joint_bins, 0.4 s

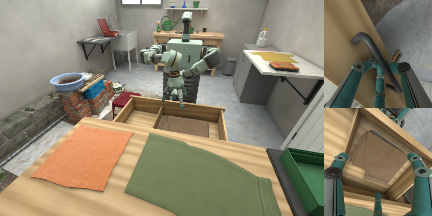R joints 96 2 -82 55 -123 115 106, 596 32 904, 0 14 -99, 1 99 14, 142, tips 0 -82 147, 71 41 147, -71 41 147. L joints 102 2 -128 125 -165 96 -72, 464 7 747, 65 0 -76, -76 0 -65, 2, tips 0 13 146, 5 5 142, -5 5 142. Torso joints 218. Base. Camera 1339 119 1358, -80 -19 -57, -24 97 1

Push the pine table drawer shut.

128 126 127 123 128 128 125 255 128 128 128 128 128 128 128 128 128 127 129 128 126 129 126 127 75 128 128 128 127 129 128 128 128 128 128 164 128 128
